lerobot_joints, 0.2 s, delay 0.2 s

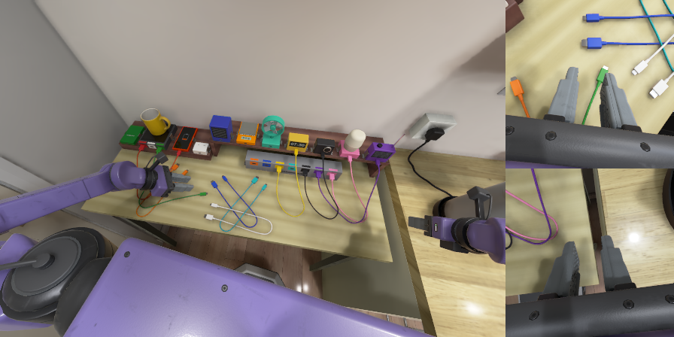R joints 101 110 69 136 50 72 4, 401 -388 147, 44 6 -90, 12 -99 0, 28. L joints 80 110 66 129 102 33 -65, 364 334 74, 44 -52 -73, -76 -65 0, 28. Torso joints 827. Base. Head 16 57. Camera 117 19 679, 52 15 -84, 28 -96 0
{"right_j1.pos": 100.8, "right_j2.pos": 109.7, "right_j3.pos": 68.8, "right_j4.pos": 136.1, "right_j5.pos": 49.7, "right_j6.pos": 71.5, "right_j7.pos": 3.7, "right_grip.pos": 30, "left_j1.pos": 79.6, "left_j2.pos": 110.4, "left_j3.pos": 66.0, "left_j4.pos": 128.7, "left_j5.pos": 102.4, "left_j6.pos": 32.5, "left_j7.pos": -65.5, "left_grip.pos": 30, "t1.pos": 827.0, "forward.pos": 0.0, "left.pos": 0.0, "turn_left.pos": 0.0, "pan.pos": 16.0, "tilt.pos": 57.2}

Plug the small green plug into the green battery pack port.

{"right_j1.pos": 100.8, "right_j2.pos": 109.7, "right_j3.pos": 68.8, "right_j4.pos": 136.1, "right_j5.pos": 49.7, "right_j6.pos": 71.5, "right_j7.pos": 3.7, "right_grip.pos": 30, "left_j1.pos": 84.7, "left_j2.pos": 106.7, "left_j3.pos": 58.9, "left_j4.pos": 123.4, "left_j5.pos": 114.4, "left_j6.pos": 39.9, "left_j7.pos": -90.8, "left_grip.pos": 51, "t1.pos": 827.0, "forward.pos": 0.0, "left.pos": 0.0, "turn_left.pos": 0.0, "pan.pos": 16.0, "tilt.pos": 57.2}
